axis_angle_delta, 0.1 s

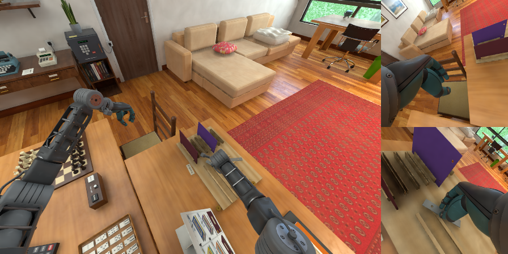R 662 35 30, -12 8 -99, 98 -16 -13, 7, tips 15 36 124, 23 56 125, 6 59 125, -10 40 58. L 593 511 283, -6 -1 -100, -99 14 6, 20, tips 15 -29 124, 24 -64 125, 6 -64 125, -10 -40 66. Base. Camera 233 28 817, 62 24 -75, 36 -93 0

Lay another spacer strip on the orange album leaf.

right position: -0.1 0.0 0.5; rotation: -0.92 0.28 0.26 0.1; gripper: 0.0; thumb: 0.1 0.8 -0.2; index: 0.0 -0.2 -0.1; middle: 0.0 -0.3 -0.2; ring: 0.0 0.0 -0.1
left position: -0.1 0.0 0.0; gripper: 2.0; thumb: 0.0 0.0 0.0; index: 0.0 0.0 0.0; middle: 0.0 0.0 0.0; ring: 0.0 0.0 -0.1
base: 0.0 0.0 0.0
